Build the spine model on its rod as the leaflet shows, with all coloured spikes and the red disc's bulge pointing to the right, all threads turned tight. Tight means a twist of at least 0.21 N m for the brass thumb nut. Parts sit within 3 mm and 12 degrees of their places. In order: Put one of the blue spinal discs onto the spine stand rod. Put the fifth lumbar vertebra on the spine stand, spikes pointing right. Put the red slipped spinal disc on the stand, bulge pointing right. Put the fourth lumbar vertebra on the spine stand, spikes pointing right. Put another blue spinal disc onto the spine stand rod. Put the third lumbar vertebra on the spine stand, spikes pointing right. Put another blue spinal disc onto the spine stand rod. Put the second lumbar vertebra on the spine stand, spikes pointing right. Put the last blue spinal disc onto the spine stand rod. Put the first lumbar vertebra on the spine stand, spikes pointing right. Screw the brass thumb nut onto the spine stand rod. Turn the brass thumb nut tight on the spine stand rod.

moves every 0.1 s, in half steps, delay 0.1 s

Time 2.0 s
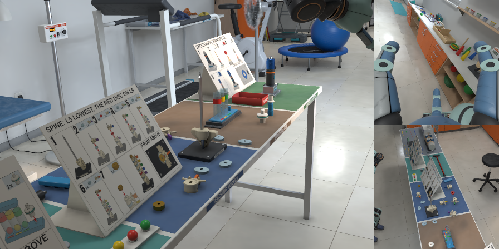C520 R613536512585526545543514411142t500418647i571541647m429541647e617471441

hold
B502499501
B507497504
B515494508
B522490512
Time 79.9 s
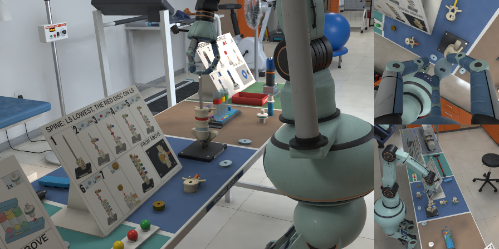C520 R506579599483595475554530579043t500475645i529513646m472514646e563470558

R501536496524502482500
R500534494544500467500
R497534490555498462500
R498538492558500459500
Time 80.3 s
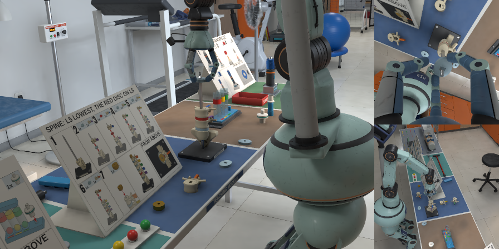C520 R506586599499600496557504582042t500475645i531512646m474512645e562470559

R497540497559500460500
R497542497556498464500
R497548499535498478500
R498556501513500494500
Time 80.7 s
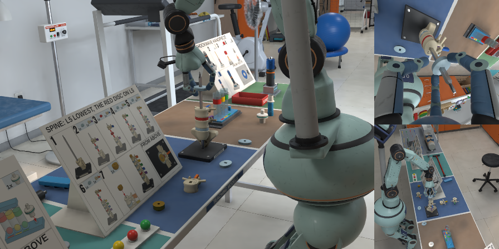C520 R506595598525590535551457575042t500475645i530513646m474512645e549474561

R501560502
R500558500
R500540500
R502520499
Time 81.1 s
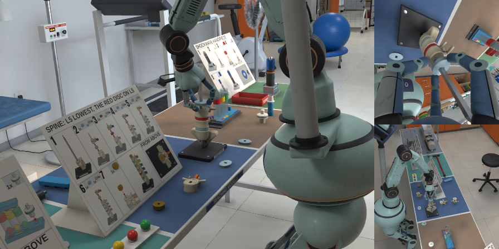C520 R506608599526589537551455573042t500475645i529513646m473512645e537479564

R502508499
hold
hold
hold
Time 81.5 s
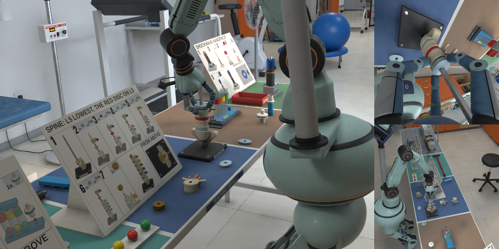C520 R506609599526589537551455573042t500475645i529513646m473512645e535480564

Ri492499498
Rt500496501i495501499m503502500
Rt500491501i500504500m498505501
Rt500488501i503506500m495507501
Rt500491501i503506501m494507501
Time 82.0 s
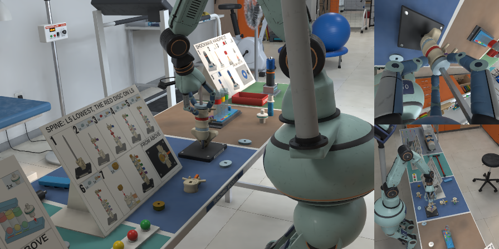C520 R506609599526589537551455573046t500471646i530514646m472513646e535480564

hold
Rm498501500
hold
Ri500499500
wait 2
R493492492t500495500i504502500m496502500
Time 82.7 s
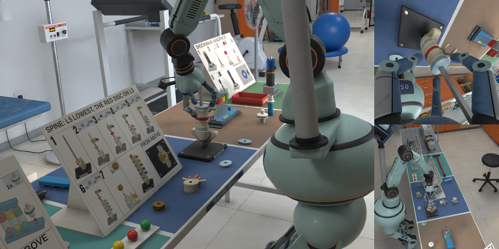C520 R506609599526589537551455573059t500462647i533519647m467519646e535480564

R486482483
R478468471
R472458463m498501500
R461446470500500508500
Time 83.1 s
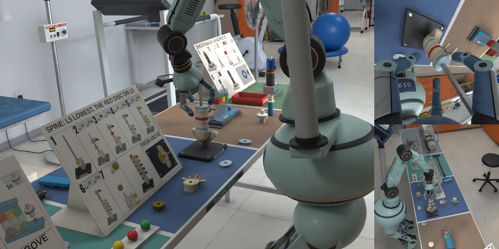C520 R503605595526589537551455573067t500458647i536520647m464520646e537479562

R450438487498498520500
R440434517493496538500
R430436545491494557500
R424446559488492569500
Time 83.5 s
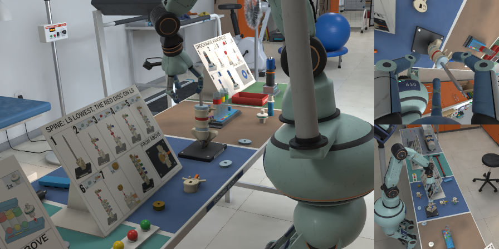C520 R492592592511593535556465575068t500458647i537521647m463521646e547474559

R423458562489490571500
R426468557492492561500
R433478548494496548500
R434488542496498533500
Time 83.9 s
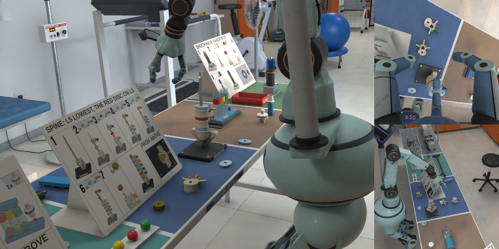C520 R474582604464589527560500580069t500458647i537521647m463521646e558471559

R429498539499500523500
R414518533498502513500
R403538524497504503500
R404564514493504492500
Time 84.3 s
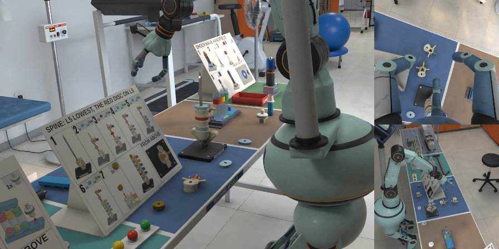C520 R458582613449582525559513580069t500458647i537521647m463521646e549475565

R415582504488504483500
R434596498482504470500
R448606495479504459500
R461610496477504455500
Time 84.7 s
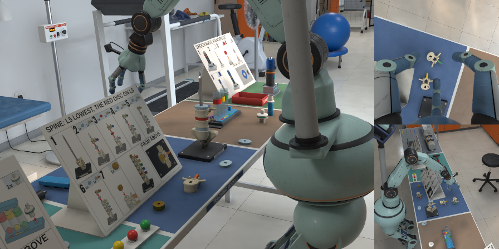C520 R440599614462591518563511577069t500458647i537521647m463521646e526488574

R469614495477504455500
R480616496482504464500
R487612498488504474500
R493586498492502488500
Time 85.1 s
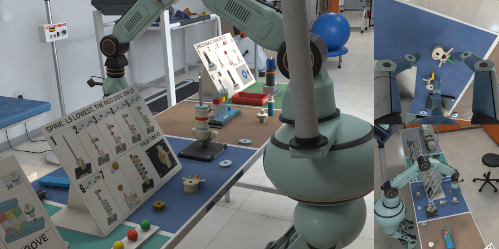C520 R434624613494600503568502574069t500458647i537521647m463521646e505513582

R497556499497500497500
R500526500
hold
hold
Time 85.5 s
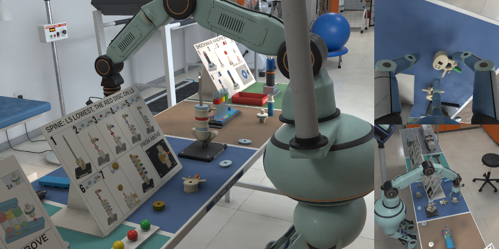C520 R433637612500600500568500573069t500458647i537521647m463521646e499525585

R501500502500500500500
hold
R500502500
R498510494500504500500
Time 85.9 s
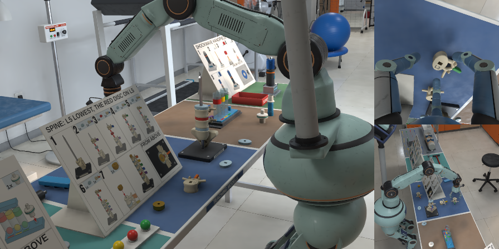C520 R433638613500600500568500573069t500458647i537521647m463521646e499525585

R497522490500508500500
R498532492500508500500
R499534498
R500526500
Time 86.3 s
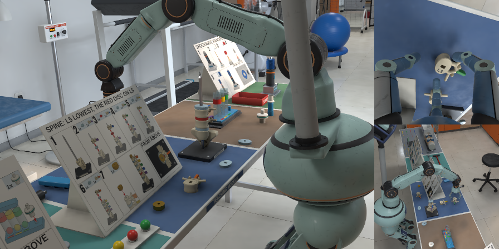C520 R433642611500600500571500570069t500458647i537521647m463521646e498527584

R501516502t500506500i494497500m505497500
R500508500t500512500i489494500m510494500
R500504500t500512500i489494500m510494500
Rt500512500i489494500m510494500
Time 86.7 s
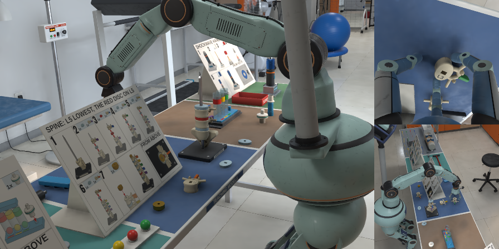C520 R433646611500600500572500570059t500463647i532518647m467519646e497530585

Rt500501500i498499499m502500500
Rt500501499i494498497m506498498
Rt500503497i489496495m510496496
Rt500506498i488495496m512495496
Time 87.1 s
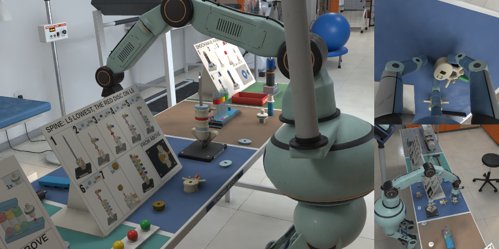C520 R433646611500600500572500570048t500471646i529515647m470515647e497530585

hold
Rt500502500
hold
Ri489498497
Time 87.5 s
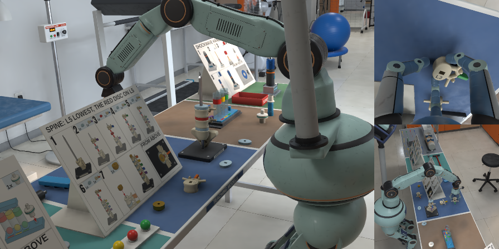C520 R433646611500600500572500570041t500477644i528512646m471513646e497530585

hold
hold
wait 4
R502476499
R506448498
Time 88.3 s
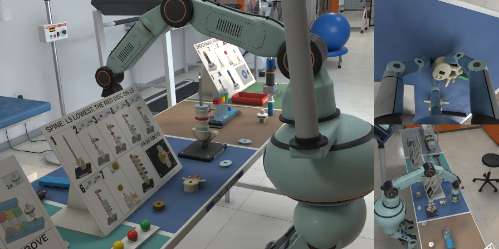C520 R433646611500600500572500570041t500476644i528511646m471513646e497530585

R518416496500498500500
R530394495502496499500
R544384492501494497500
R554384491501492497500
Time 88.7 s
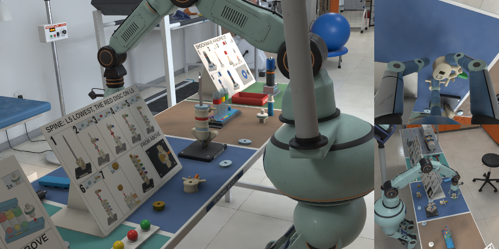C520 R438626610500600501570500571041t500476644i528511646m471513646e502517583

R562390491501492497500
R569392487501492497500
R573398485501490496500
R579402485501490496500
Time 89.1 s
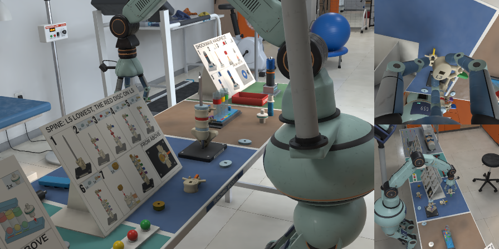C520 R452602608500600502566498575041t500476644i528511646m471513646e517496577

R584410486501492496500
R588412485501492497500
R593414483501490497500
R598420484499490496500
